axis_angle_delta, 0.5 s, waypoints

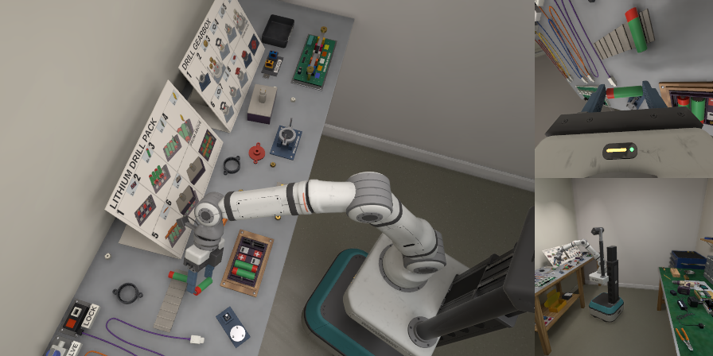R 517 452 93, -21 57 -80, -3 -82 -58, 66. Camera 248 608 1187, 25 -42 -88, -81 -58 5

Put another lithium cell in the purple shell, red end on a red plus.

position: -1.7 -5.9 0.8; rotation: 0.21 -0.57 0.79 40.7; gripper: 5.4
